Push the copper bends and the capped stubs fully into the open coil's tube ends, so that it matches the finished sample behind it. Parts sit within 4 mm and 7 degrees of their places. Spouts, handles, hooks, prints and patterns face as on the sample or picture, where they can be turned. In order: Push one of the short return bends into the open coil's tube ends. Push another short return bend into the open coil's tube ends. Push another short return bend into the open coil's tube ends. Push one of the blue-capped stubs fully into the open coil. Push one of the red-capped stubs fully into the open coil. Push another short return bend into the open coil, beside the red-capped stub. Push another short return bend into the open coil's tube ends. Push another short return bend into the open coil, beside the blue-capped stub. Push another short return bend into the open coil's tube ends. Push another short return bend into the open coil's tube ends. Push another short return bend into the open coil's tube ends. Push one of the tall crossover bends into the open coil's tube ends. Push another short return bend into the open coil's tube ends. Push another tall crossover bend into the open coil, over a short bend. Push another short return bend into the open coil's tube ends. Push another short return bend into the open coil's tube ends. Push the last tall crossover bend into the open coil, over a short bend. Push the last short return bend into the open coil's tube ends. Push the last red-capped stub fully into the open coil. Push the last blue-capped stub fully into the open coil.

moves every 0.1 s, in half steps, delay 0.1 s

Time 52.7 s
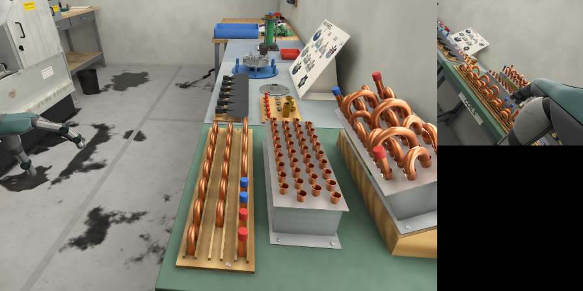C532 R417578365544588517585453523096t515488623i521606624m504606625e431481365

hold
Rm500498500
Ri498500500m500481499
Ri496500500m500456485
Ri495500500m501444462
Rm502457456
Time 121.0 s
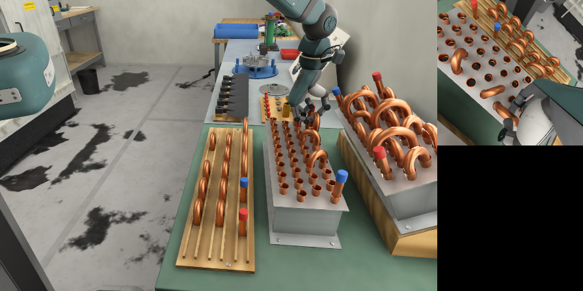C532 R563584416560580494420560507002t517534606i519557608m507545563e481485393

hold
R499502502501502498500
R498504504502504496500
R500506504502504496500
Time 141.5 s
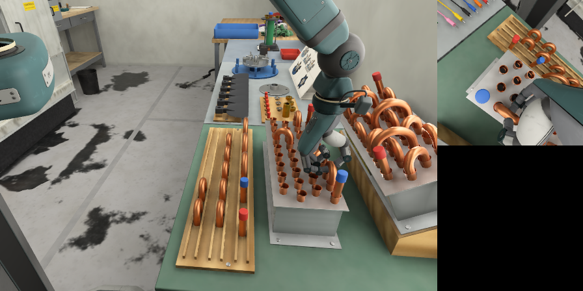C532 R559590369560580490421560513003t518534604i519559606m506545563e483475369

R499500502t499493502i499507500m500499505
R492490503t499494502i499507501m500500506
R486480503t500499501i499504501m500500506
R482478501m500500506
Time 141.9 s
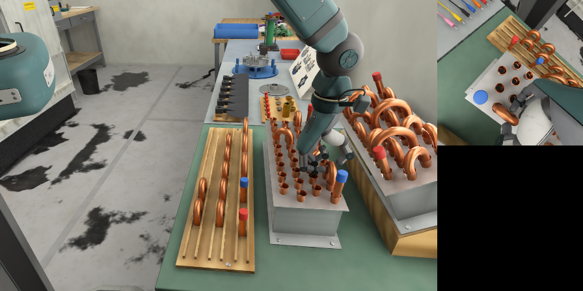C532 R558589369559580490421560513014t517526606i518566607m506544568e483474369

R480480502m500499505
R471486501m500499504
R457494499t500499500i500501500
R428500496t500499500
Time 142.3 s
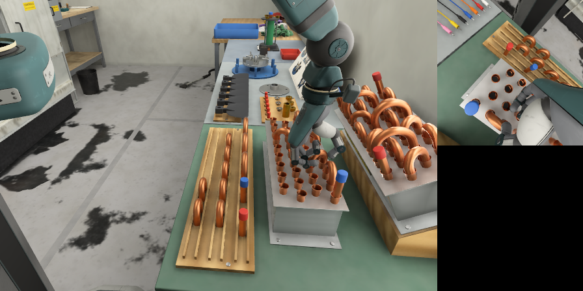C532 R553585369560580490422561513013t517527606i517566607m506543573e480467369

R403500494m500500501
R387498491
R379500492
R378508492
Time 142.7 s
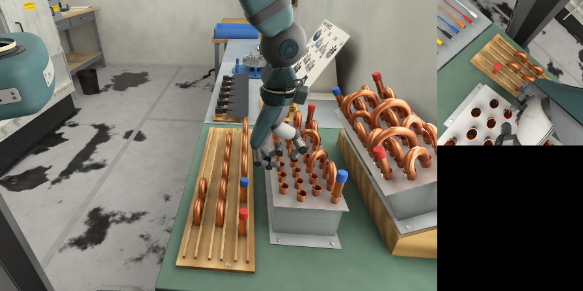C532 R531585368560579490422561513014t517527606i517567607m506543574e474455369

R378518492
R378538492
R379558492
R388570492
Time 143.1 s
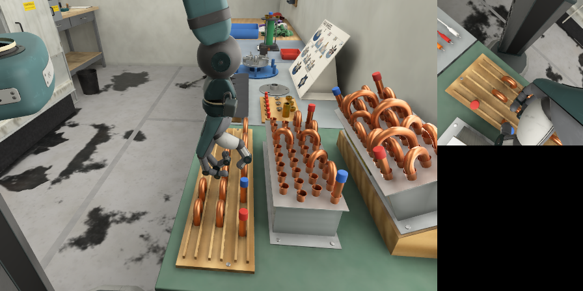C532 R504591366560579490422561513014t517527606i517567607m506543574e468447369

R403570494
R432554495
R460534498
R481516499
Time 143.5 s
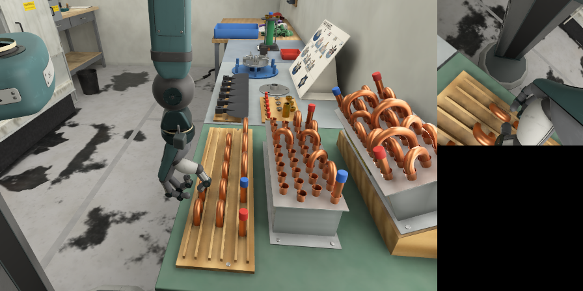C532 R486604365560579490422561513014t517527606i517567607m506543574e474456369

R494504500
hold
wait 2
R503504499
R507510499
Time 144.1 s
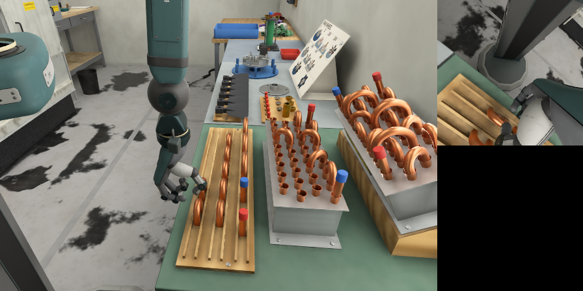C532 R484605365560580490421560513014t517527606i517567608m506543574e476458370

R515520495
R519526495t500505500i500495500
R515522495
R510512498
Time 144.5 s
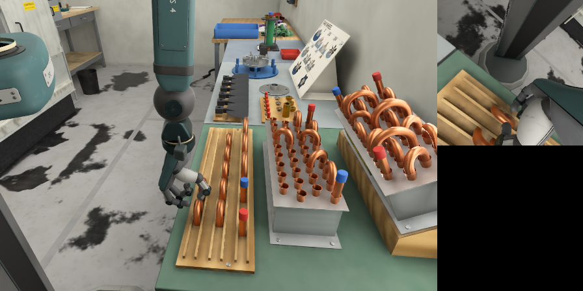C532 R487609364559580490421560513013t517527606i517567608m506543574e478462369

R504506500i501495500
Ri500495500
Rt500501500
hold
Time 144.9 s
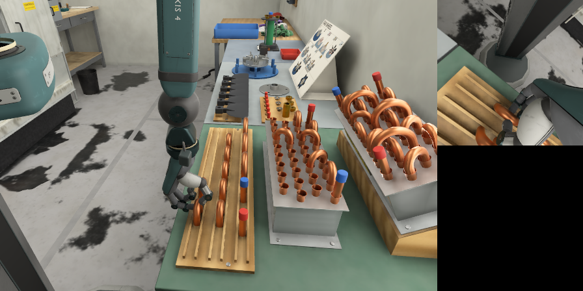C532 R489611363559580490421560513005t517532606i518560608m506543574e479464368

Rt501506497i501494497m500500499
Rt502513493i503487492m500500497
Rt503519489i504483488
Rt502517490m500500497
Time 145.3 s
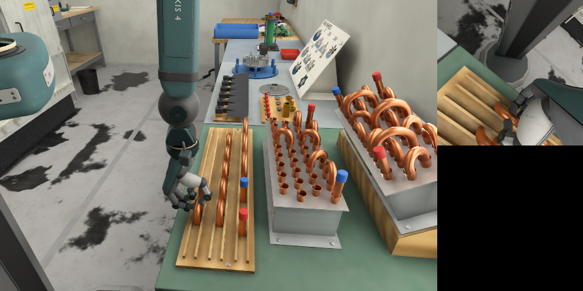C532 R489611364559580490421560513002t518534606i519558607m506543573e479464369

Rt502518491i502482489m500500497
Rm500500497
Rm500500497
R500492500t502518490m500500497
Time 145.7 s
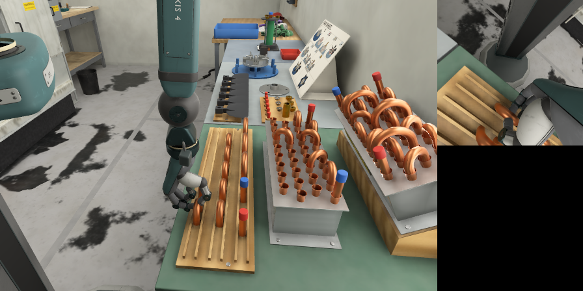C532 R489611363560580490421560513001t518535605i518558607m506543569e479464369

R502482501
R510456502m500500497
R524432504
R556412506
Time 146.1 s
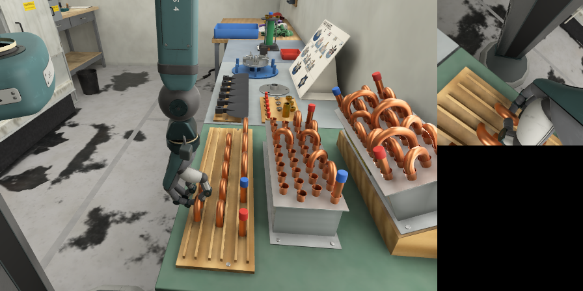C532 R490606364560580490421560513001t517535606i518558607m507543566e476459368

R585404510i504482488m500501498
R606418512
R617442515
R624468516
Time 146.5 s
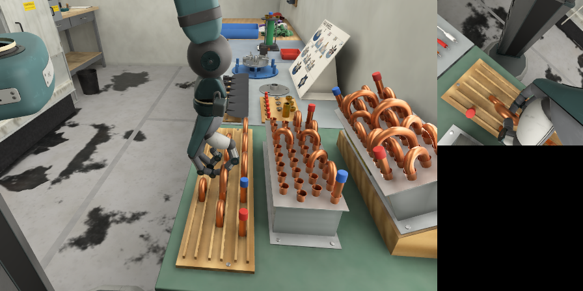C532 R506587366559580490421560513001t517535606i518558607m507544564e467446368

R622488515500500500500
R612498513
R597500511
R569504507
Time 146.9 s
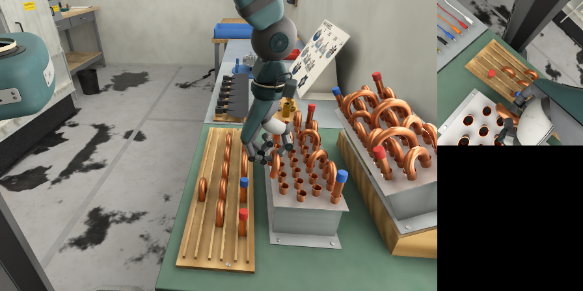C532 R532583369559580490421560513001t517535606i518558607m507544563e472453370

R542508505
R519508501
hold
hold
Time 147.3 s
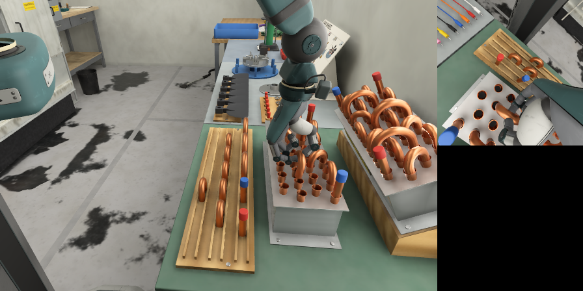C532 R543584370559580490421560513001t517535606i519558607m507544563e476459370

hold
hold
R500500500501502498500
R501500498501504498500
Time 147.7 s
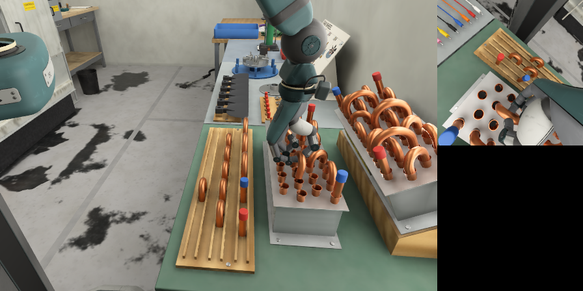C532 R543584370559580490421560513001t517535606i519558607m507544563e476459370

R500502496500510496500
R500504496501514492500
R500506496500510494500
R500510496500506496500
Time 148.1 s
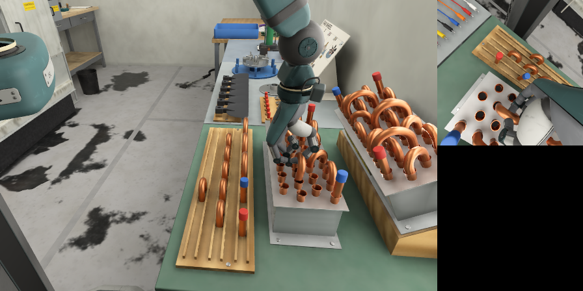C532 R543585370561578486425563519001t517535606i519558607m507544563e476459370

R501512498
R500512500
R499508502500500500500
R498508499
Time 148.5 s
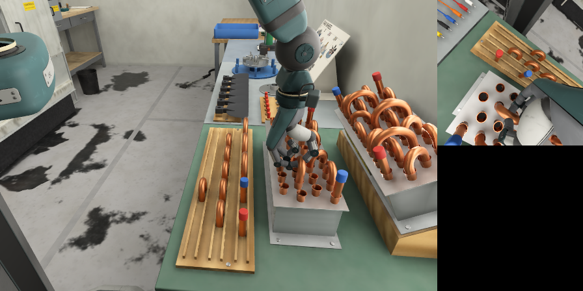C532 R543587369563576485426564521001t517535605i519558607m507544563e477460370

hold
hold
hold
R498506499
R497510501
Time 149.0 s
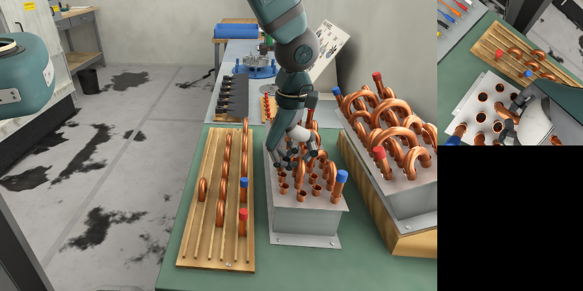C532 R543587369563576485427564521002t516535605i519557607m507544563e477460370

R497518501
R497524501
R498528499t505518491m500501499
R498530499
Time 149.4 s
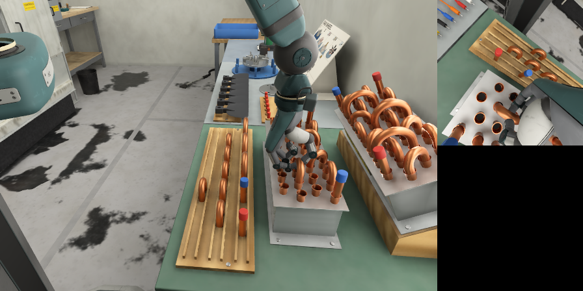C532 R543589370563576485427565521002t516534605i519557607m507544563e478461370

R498526499
R496526498
R497526497
hold
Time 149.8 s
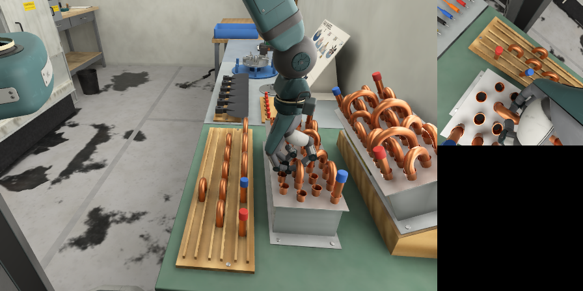C532 R543590370563576485427565521002t516534605i519556605m507545562e478462370

Rt504519490i503484491
hold
Rt503515493i502488494
R498518499t501505498i501495498
R498514499t500499500i500501500
R500508500t499496501i499503500
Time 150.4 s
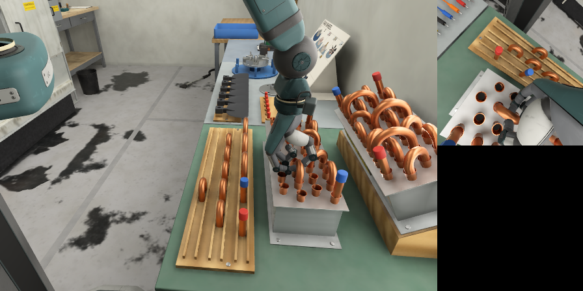C532 R543590370563576485427565521003t516533605i520557606m507545562e478463370

R500504500t499494501i499504500
R500500500t500494502i498508501m500499505
Rt501495500i498509502m500498507
R492492503t502500500i498509502m500499508
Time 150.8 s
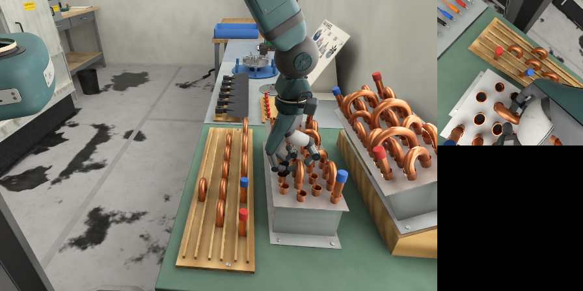C532 R543590370562577485426564521011t516527606i518561606m507545565e478462370

R485484505i498508503m500499507
R482480506i499504501
R479480504i500499500m500500503
R469486506500498500500i500497499
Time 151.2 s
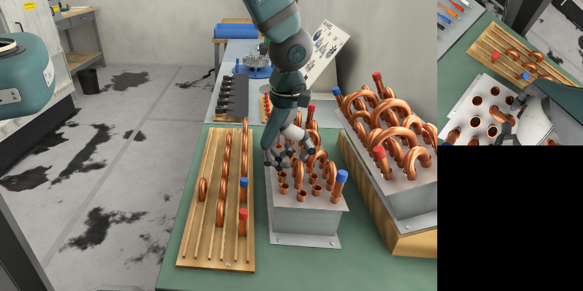C532 R540587371562577485426564521014t517527606i517569608m507543573e476459371

R457496510499496502500t500499500i500498500
R432500517499494502500
R406502521498492504500
R390510525500490504500
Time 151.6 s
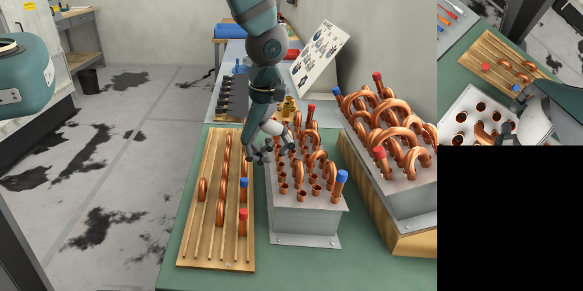C532 R528586374562577487425564519014t518527606i517567608m507544574e472453372

R382524526500488504500
R381546525500488504500
R385564525500488504500
R399570522498490504500
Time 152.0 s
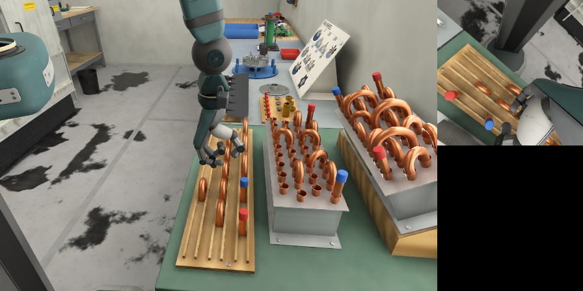C532 R502593379561579492422562512014t517527606i517567608m507544574e468449377

R419564518498492504500
R446546510
R472524504499498502500
R490508502
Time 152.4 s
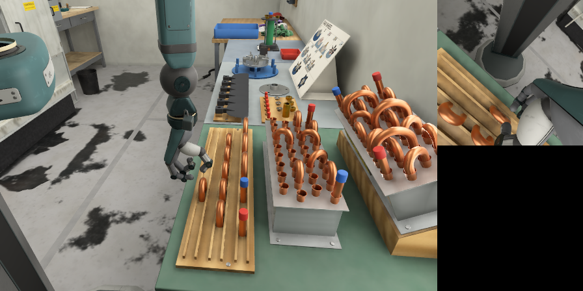C532 R487605383560580494421560508014t517527606i517567608m507544574e472457385

R497502501
hold
hold
R504504500
R507510499
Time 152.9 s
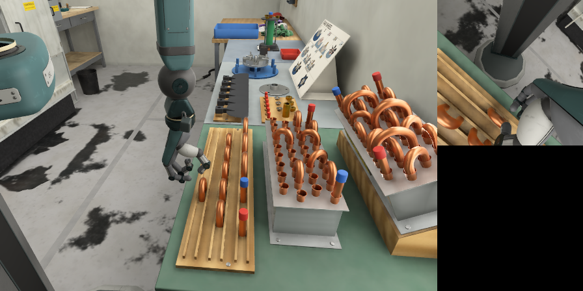C532 R486605383560580495420560507014t517527606i517567608m507544574e473458386

R514520497
R520526498t500505500i501495500
R516520498
R509512499i501495500
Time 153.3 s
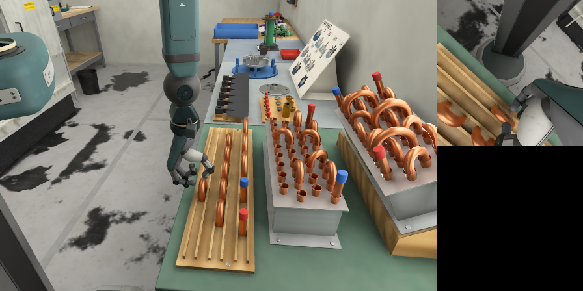C532 R489609382560580494420560507013t518527606i517566608m507544574e475462385

R504506500i500495500
Rt500501500i500495500
Rt500501500i500495500
Rt500498500i500499500
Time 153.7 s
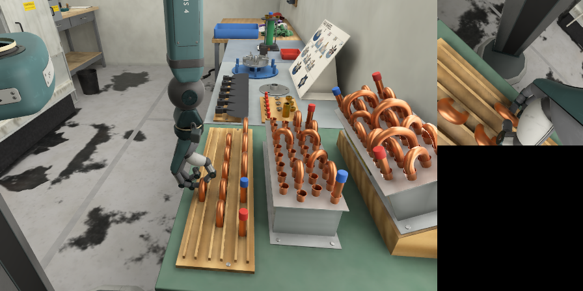C532 R490611382560580494420560507005t517532606i518560608m507544574e476464385

Rt501506497i502494496m500500499
Rt502514492i503487491m500500497
Rt503520489i504483488
Rt502517491i503484490m500500497
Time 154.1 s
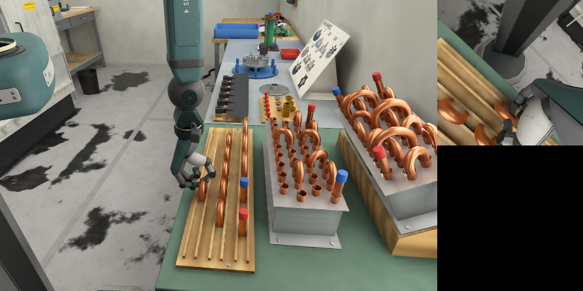C532 R490611382560580494420560507003t518533605i519557607m507544573e476464385

Rt502518491i504482490m500500497
Rm500500497
Ri504482489m500500497
R500492500m500500497
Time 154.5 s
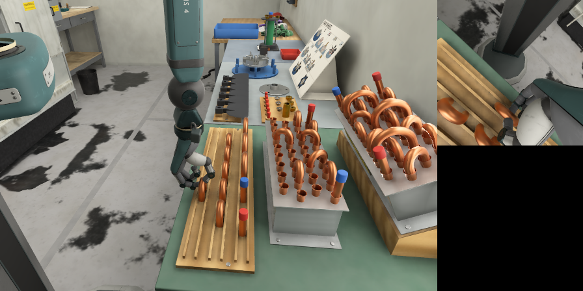C532 R490611382560580494420560507001t518534605i518557608m507544569e476464385

R502482501
R510458502m500500497
R526432505
R555410508
